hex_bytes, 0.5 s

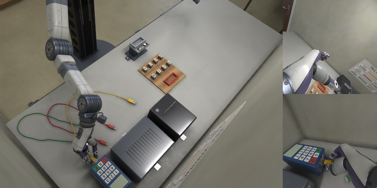R -76 930 227, 44 78 -45, -70 -1 -71, 2, tips 14 35 124, 16 59 125, 7 45 63, -11 42 56, -22 41 51. L 266 600 836, 1 30 -95, -100 -5 -2, 96, tips 15 12 123, 21 -106 124, 4 -106 125, -13 -107 122, -28 -104 102. Camera 978, 11 86 50, 99 -13 0

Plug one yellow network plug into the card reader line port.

82D7E38338257FE86CFFF8008008008008008008008008008008008008008008008007FF7FF801800800000800800800800800800800800800800800800800800800
